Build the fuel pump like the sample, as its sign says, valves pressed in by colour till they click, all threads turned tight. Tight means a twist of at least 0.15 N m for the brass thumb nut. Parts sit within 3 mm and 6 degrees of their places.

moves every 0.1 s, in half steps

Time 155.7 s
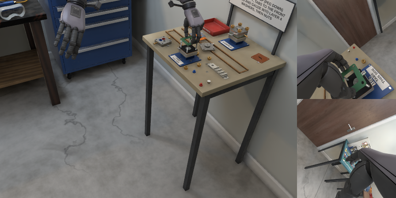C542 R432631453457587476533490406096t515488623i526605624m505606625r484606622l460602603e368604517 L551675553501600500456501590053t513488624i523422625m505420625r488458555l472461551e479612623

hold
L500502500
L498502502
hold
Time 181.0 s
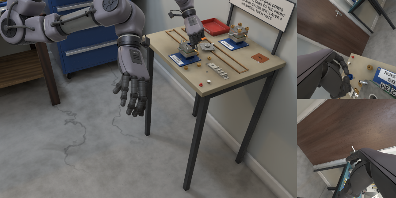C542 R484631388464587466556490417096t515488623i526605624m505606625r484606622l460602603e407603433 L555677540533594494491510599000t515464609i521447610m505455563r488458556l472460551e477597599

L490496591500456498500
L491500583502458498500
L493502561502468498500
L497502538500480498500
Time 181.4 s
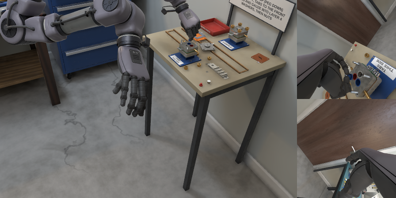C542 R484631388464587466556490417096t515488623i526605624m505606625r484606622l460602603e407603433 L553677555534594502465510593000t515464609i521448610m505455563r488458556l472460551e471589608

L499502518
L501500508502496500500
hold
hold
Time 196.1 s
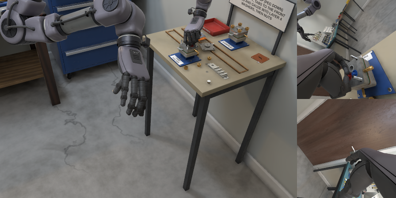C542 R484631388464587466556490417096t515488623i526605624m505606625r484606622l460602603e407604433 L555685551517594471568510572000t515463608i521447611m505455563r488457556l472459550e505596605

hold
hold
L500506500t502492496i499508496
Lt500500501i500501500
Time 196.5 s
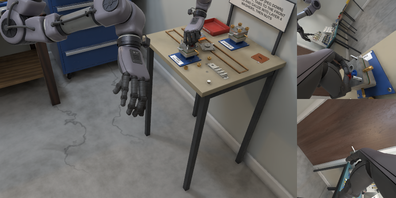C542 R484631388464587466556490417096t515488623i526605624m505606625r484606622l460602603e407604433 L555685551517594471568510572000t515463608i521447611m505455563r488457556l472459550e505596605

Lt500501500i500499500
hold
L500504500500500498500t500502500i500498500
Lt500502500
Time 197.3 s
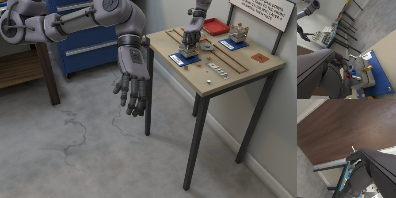C542 R484631388464587466556490417096t515488623i526605624m505606625r484606622l460602603e407604433 L555685551518594471569510572006t515469608i522439610m505456566r488458558l472460552e504596605

Li500497500m500500506r500501506l500501504
Lt501501501l500501504
Lt501500500i500502500m500499503r500500503
Lt501496499i500502499r500500501
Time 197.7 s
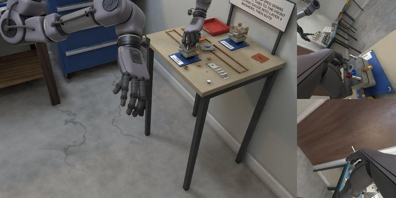C542 R484631388464587466556490417096t515488623i526605624m505606625r484606622l460602603e407604433 L555685551518594471569510572009t515469608i523435609m505457573r489460565l473462559e504596605

Lt501491497i499507497m500500498r500500498l500500499
Lt502486495i499511495m500500497r500500497l500500497
L500496498i499510495m500500497r500500497
L500486498t501491497i499507497m500500497r500500497l500500498
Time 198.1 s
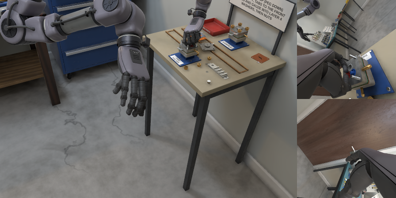C542 R484631388464587466556490417096t515488623i526605624m505606625r484606622l460602603e407604433 L555686551518594471568509572000t516461605i522442606m505456571r489460564l473463557e504596605

L498472498t499509503i500495504m500500503r500500503l500500503
L500458500
L502454502t499511504
L500462502t500504501i500498501
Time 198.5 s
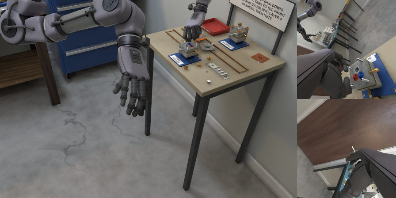C542 R484631388464587466556490417096t515488623i526605624m505606625r484606622l460602603e407603433 L555679551518594471568509572004t515467608i522439609m505456574r489460566l473463559e505591611

L498478500
hold
hold
L500500500
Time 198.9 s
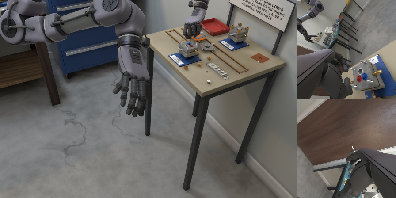C542 R484631388464587466556490417096t515488623i526605624m505606625r484606622l460602603e407604433 L555675551518594471568510572007t515469608i522438610m505456574r489460566l473463559e506588614

hold
Lt503498501i500496502m500500501
Lt524485502i502481509m500501515r500501507l500500501
Lt542469495i505447506m500471546r500492533l501501513
Lt544453482i507429489m500419544r497450553l496478540
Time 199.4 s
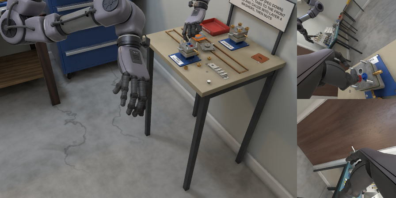C542 R484631388464587466556490417096t515488623i526605624m505606625r484606622l460602603e407604433 L555675551518594471568510572006t538457611i524417619m505456593r489461576l473463562e506588614

Lt524446468m500398515r492406532l487435538
Lt499454469m500421487r491404498l483418513
Li501491492r494439477l487438490
Lt489489494i500499500m500492494
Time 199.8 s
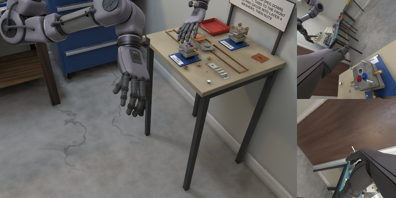C542 R484631388464587466556490417096t515488623i526605624m505606625r484606622l460602603e407604433 L555675551518594471568510572027t559398576i530361601m505353608r480358600l457384592e506588614

Lt497506505i498521517m500520513r500504503l499496497
Lt495522512i494554528m500568515r505545522l504520511
Lt486536512i492575522m500597483r508589505l513561508
Lt472545503i493571507m500579455r507590466l515575482
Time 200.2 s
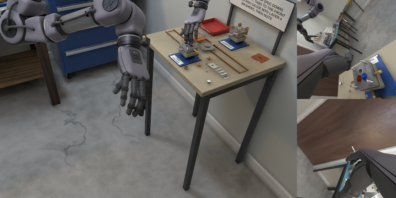C542 R484631388464587466556490417096t515488623i526605624m505606625r484606622l460602603e407604433 L555675551518594471568510572000t548422587i523422629m505438612r487424617l466423604e506588614

Lt470539495m500538453r504558449l511557461
Lt480525496m500508476
Lt489511495m500501492r500503488
Lt493503495i500498501r500500494l500501494
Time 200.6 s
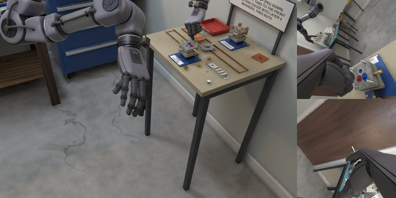C542 R484631388464587466556490417096t515488623i526605624m505606625r484606622l460602603e407604433 L555675551518594471568510572000t530453586i520460622m505456575r489460570l473463564e506588614

L500500500500502504500t493503496i501493503l500500495
L502502500503504508500r500500497
L506506500503510518500
L508508501506518530500t494502497i501494502
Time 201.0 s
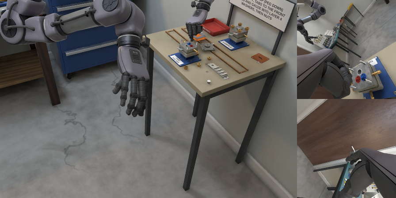C542 R484631388464587466556490417096t515488623i526605624m505606625r484606622l460602603e407604433 L555676551507596471571515569000t524456583i520452625m505456574r489460566l473463559e508591611

L508508499509524535500t499501498
L508510499513526539500t499501498
L506510498513522533500
L506506498510516523500t500499498i500498501
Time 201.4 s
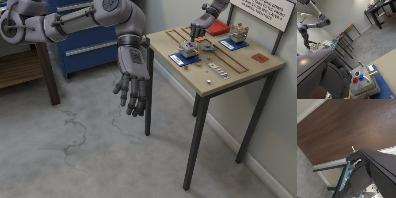C542 R484631388464587465556490417096t515488623i526605624m505606625r484606622l460602603e407604434 L555677551482596478576528559000t523458581i520455624m505456574r489460566l473463559e518600594

L502502500505510514500t500499499
Lt500499499
Lt498499499
Lt498499500
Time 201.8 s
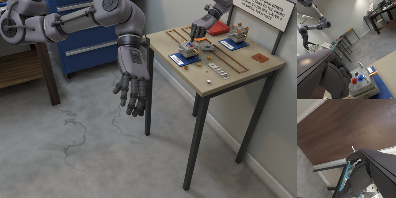C542 R484631388464587466556490417096t515488623i526605624m505606625r484606622l460602603e407604433 L555677551475595481577531556000t522456580i520453625m505456574r489460566l473463559e520602590

hold
L498504504
L493506513
L490510519
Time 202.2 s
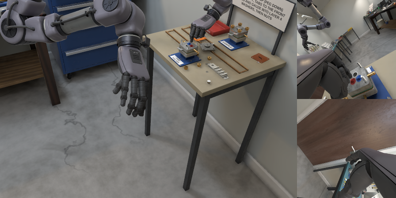C542 R484631388464587466556490417096t515488623i526605624m505606625r484606622l460602603e407604433 L555678553475595481577531556000t521456580i520453625m505456574r489460566l473463559e520602590

L488512521
L491514515
L495512506
L498510502
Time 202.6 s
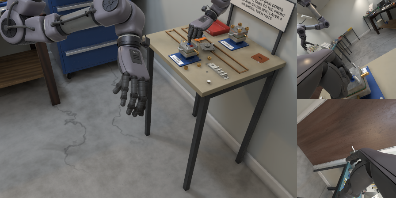C542 R484631388464587466556490417096t515488623i526605624m505606625r484606622l460602603e407604433 L553681555475595481577531556000t521456580i520453625m505456574r489460566l473463559e519602591

L500508502
L500506502
L498506500
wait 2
L496508500
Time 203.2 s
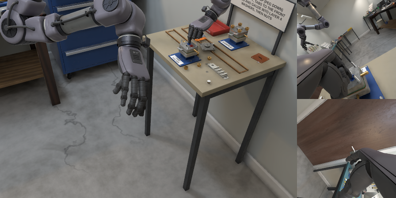C542 R484631388464587466556490417096t515488623i526605624m505606625r484606622l460602603e407604433 L553681555475595481577531556000t521456580i520452625m505456574r489460566l473463559e520602591

L496510500
L494512500
L494512500
hold
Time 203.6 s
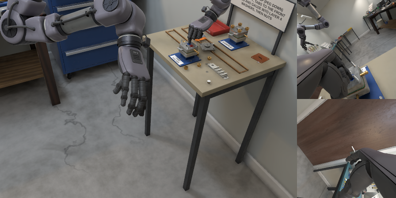C542 R485631388464587466556490417096t515488623i526605624m505606625r484606622l460602603e407603433 L553682555475595481577531556000t521456580i520454624m505456574r489460566l473463559e520602590

hold
hold
Li500498501
Li500497501
L494514500
